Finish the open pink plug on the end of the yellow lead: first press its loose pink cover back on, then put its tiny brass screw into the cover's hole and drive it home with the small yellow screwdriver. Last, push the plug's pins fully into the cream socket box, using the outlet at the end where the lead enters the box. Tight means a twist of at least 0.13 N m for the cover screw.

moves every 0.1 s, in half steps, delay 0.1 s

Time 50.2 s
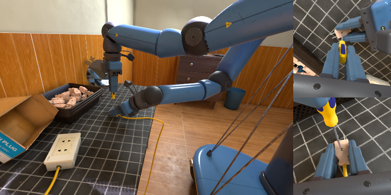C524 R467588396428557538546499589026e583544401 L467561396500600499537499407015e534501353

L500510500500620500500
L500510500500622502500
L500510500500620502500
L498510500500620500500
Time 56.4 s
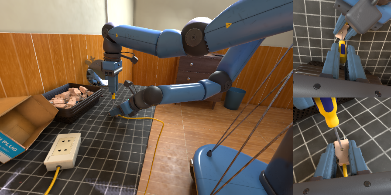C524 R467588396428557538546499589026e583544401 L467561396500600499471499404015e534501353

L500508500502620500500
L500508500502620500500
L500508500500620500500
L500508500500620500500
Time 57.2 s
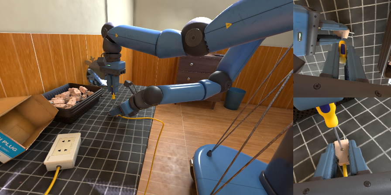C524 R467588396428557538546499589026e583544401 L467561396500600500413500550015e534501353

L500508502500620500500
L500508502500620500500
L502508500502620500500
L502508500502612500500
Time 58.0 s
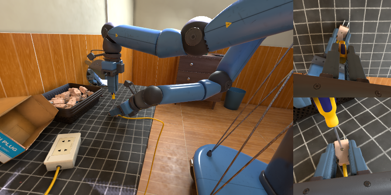C524 R467588396428557538546499589026e583544401 L467561396500600500527500596015e534501353

L502498500
L502490500500492500500
L502490500500450500500
L500494500500406500500
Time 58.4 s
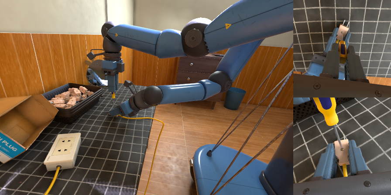C524 R467588396428557538546499589026e584544401 L467560396500600500520500598015e534501353

L500498500500386500500
L500500500500382500500
L500500500500382500500
L500500500500382500500
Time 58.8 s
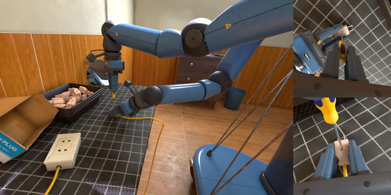C524 R467588396428557538546499589026e584544401 L467560396500600500439500579015e534502353

L500500500500382500500
L500500500500382500500
L500500500500384500500
L500498500500382500500
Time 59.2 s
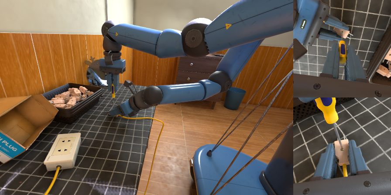C524 R467588396428557538546499589026e584544401 L467560396500600500400500502015e534502353

L500498500502382500500
L500500500502382500500
L502502500500382500500
L500500500500382500500
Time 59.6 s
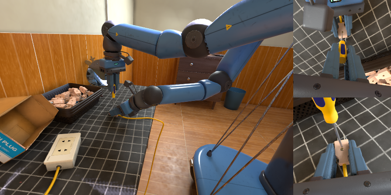C524 R467588396428557538546499589026e584544401 L467560396500600500436500423015e535502352

L500498500500380500500
L500498500500380500500
L500500500500382500500
L500500500502382500500
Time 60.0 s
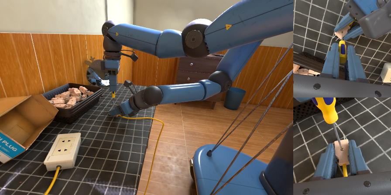C524 R467588396428557538546499589026e584544401 L468560396500600500521500402015e535502353

L500500500502382500500
L500500500500382500500
L498500500500382500500
L500502500500390500500
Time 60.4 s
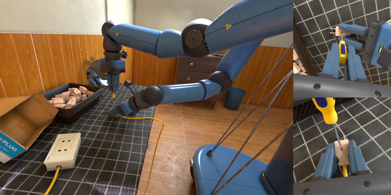C524 R467588396428557538546499589026e584544401 L467560396500600500589500455015e535502353

L500510500500432500500
L500516500500484500500
L500512500500546500500
L500508500500594500500
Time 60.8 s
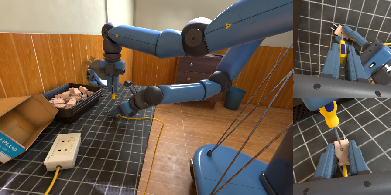C524 R467588396428557538546499589026e584544401 L467561396500600500599500488015e534501353

L500508500500614500500
L500508500500620500500
L500508500500622500500
L500508500500620500500
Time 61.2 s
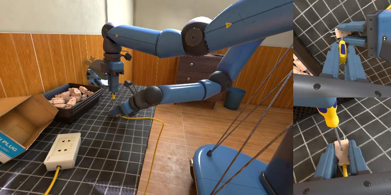C524 R467588396428557538546499589026e583544401 L467561396500600500547500412015e534501353

L500508500500620502500
L500508500500622502500
L500508500500620500500
L500508500500620500500
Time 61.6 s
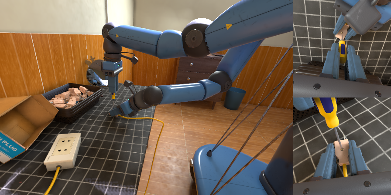C524 R467588396428557538546499589026e583544401 L468561396500600500471500404015e535502353

L500508500500622500500
L500508500500622500500
L500508500500620500500
L500508500502620500500
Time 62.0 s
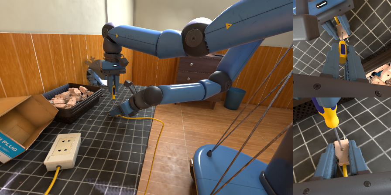C524 R467588396428557538546499589026e583544401 L467561396500600499407500463015e534502353

L500508500502622500500
L500508500500620500500
L500508502500620500500
L500508502500620500500
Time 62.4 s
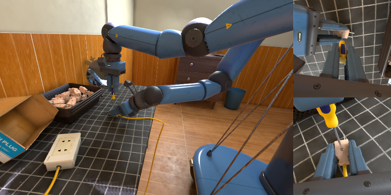C524 R467588396428557538546499589026e583544401 L467561396500600500413500549015e534502353

L500508500500622500500
L500508500502622500500
L500508500502620500500
L502508502500612500500
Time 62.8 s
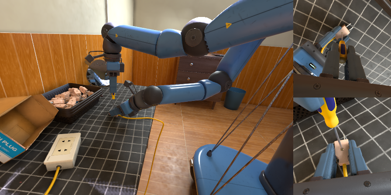C524 R467588396428557538546499589026e583544401 L467562396500600500485500599015e534501353

L502508502500570500500
L500508500500528500500
hold
hold
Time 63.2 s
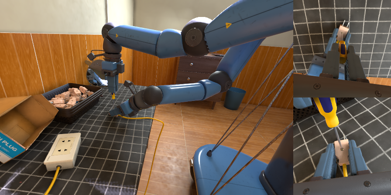C524 R467588396428557538546499589026e583544401 L467562396500600500527500596015e534501353

L502498500
L502490500500492500500
L500488500500450500500
L500494500500406500500
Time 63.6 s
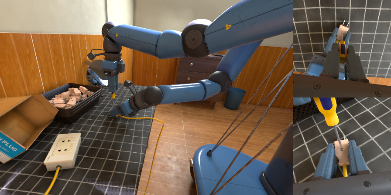C524 R467588396428557538546499589026e584544401 L467560396500600500520500598015e535502353

L500498500502386500500
L500500500502384500500
L500500498500382498500
L500500500500382498500
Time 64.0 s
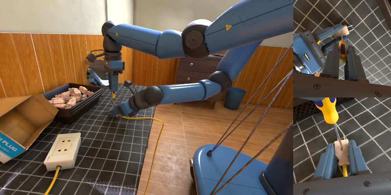C524 R467588396428557538546499589026e584544401 L467560396500600500439500579015e535502352

L500500500500382500500
L500500500500382500500
L500500500500382500500
L500500500500382500500
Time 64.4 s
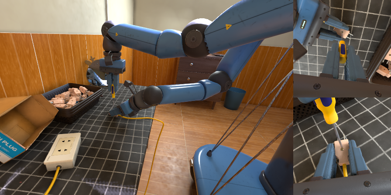C524 R467588396428557538546499589026e584544401 L467560396500600500400500491015e534502352

L502500500500382500500
L500498500500382500500
L500500500500382500500
L500500500502382500500
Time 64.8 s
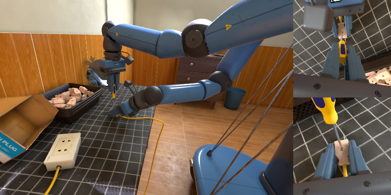C524 R467588396428557538546499589026e584544401 L467560396500600500436500423015e535502353

L500500500502382500500
L500498500500382500500
L500498500500382500500
L500500502500382500500
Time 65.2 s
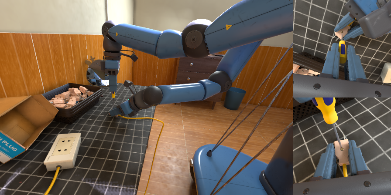C524 R467588396428557538546499589026e584544401 L468560396500600500520500402015e535502353

L500500500500382500500
L500500500500382500500
L500500500502382500500
L500502500502390500500
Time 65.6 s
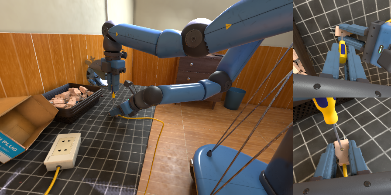C524 R467588396428557538546499589026e584544401 L468560396500600500589500455015e534502353

L500510500500432500500
L500516500500484500500
L500512500500546500500
L500508500500594500500
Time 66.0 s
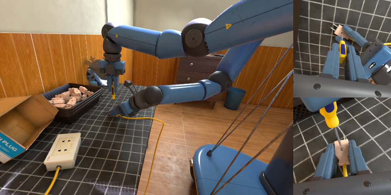C524 R467588396428557538546499589026e584544401 L467562396500600500599500488015e534502353

L500508500500616500500
L500508500500620500500
L500508500500620500500
L500508500500620500500
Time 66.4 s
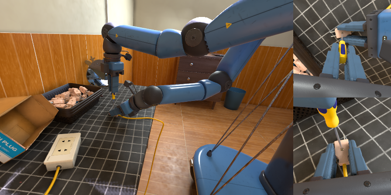C524 R467588396428557538546499589026e583544401 L467562396500600500547500412015e534501353

L500508500500620502500
L500508500500620502500
L500508500500622500500
L500508500500620500500
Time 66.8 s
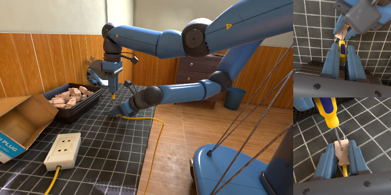C524 R467588396428557538546499589026e583544401 L467562396500600500460500408015e534501353

L500508500500620500500
L500508500500622500500
L500508500500620500500
L500508500502620500500
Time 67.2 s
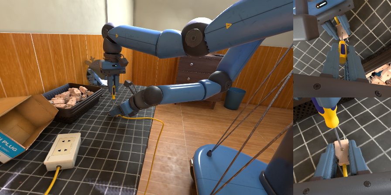C524 R467588396428557538546499589026e583544401 L467562396500600500407500463015e534501353

L500508500502620500500
L500508502500620500500
L500508502500620500500
L500508500500620500500
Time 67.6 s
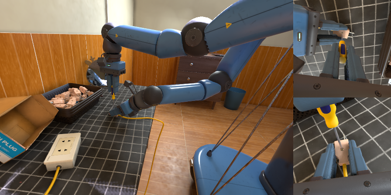C524 R467588396428557538546499589026e583544401 L467562396500600499413500549015e534501353

L500508500502622500500
L500508500502620500500
L502508502500620500500
L502508502500612500500
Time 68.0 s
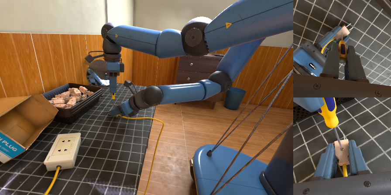C524 R467588396428557538546499589026e583544401 L467562396500600500485500599015e534501353

L500508500500572500500
hold
hold
hold
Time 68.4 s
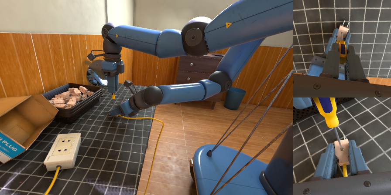C524 R467588396428557538546499589026e583544401 L467562396500600500526500596015e534501353

L502498500
L502490500500494500500
L500490500500452500500
L500494500500406500500
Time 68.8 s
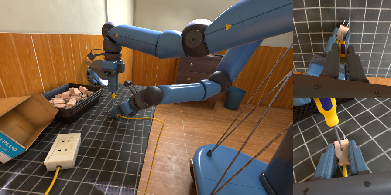C524 R467588396428557538546499589026e584544401 L467560396500600500520500598015e535502353

L500498500500386500500
L500498500502382500500
L500500500502382500500
L500500498500382498500
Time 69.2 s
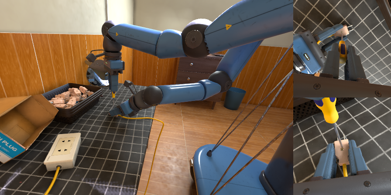C524 R467588396428557538546499589026e584544401 L467560396500600500439500579015e535502353

L500500500500382498500
L500500500500382500500
L502500500500382500500
L500500500500382500500
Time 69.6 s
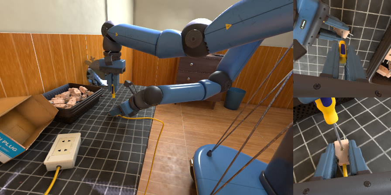C524 R467588396428557538546499589026e584544401 L467560396500600500400500502015e534502352

L500500500500382500500
L500498500500382500500
L500500500500382500500
L500500500500382500500
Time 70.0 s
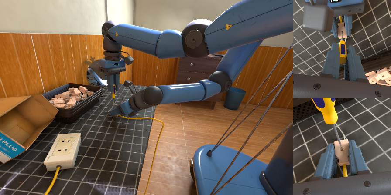C524 R467588396428557538546499589026e584544401 L467560396500600500445500417015e535502353

L500500500502382500500
L500500500502382500500
L500500500500380500500
L500498502500380500500
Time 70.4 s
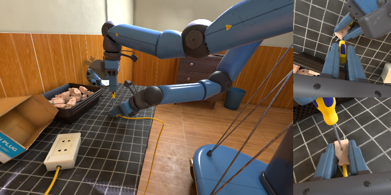C524 R467588396428557538546499589026e584544401 L467560396500600500520500402015e535502352

L500498502500382500500
L500500500500382500500
L500500500500382500500
L500502500500390500500
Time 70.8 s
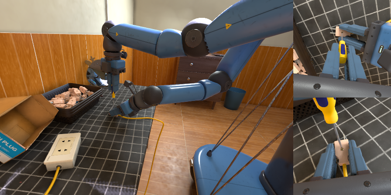C524 R467588396428557538546499589026e584544401 L467560396500600500589500455015e534502353

L500510500500432500500
L500516500500484500500
L500512500500546500500
L500508500500594500500
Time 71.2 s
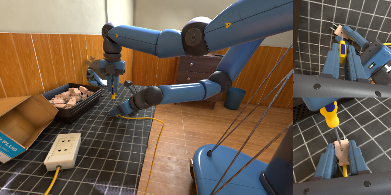C524 R467588396428557538546499589026e584544401 L467562396500600499599500488015e534501353

L500508498500616500500
L500508498500620500500
L500508500500620500500
L500508500500620500500
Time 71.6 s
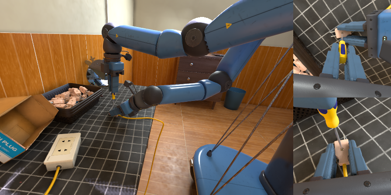C524 R467588396428557538546499589026e583544401 L467562396500600500557500418015e534501353

L500508500500622500500
L500508500500622500500
L500508500500620500500
L500508500500620500500
